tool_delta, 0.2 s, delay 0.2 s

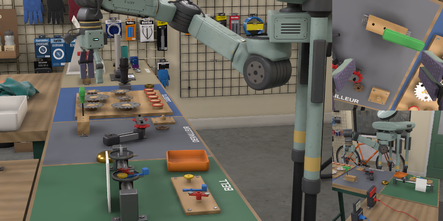R -227 291 1673, 1 100 0, -46 1 89, 97. Base. Camera 452, 0 23 97, 100 1 0

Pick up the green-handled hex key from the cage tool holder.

R528525507499501537500 B500500500
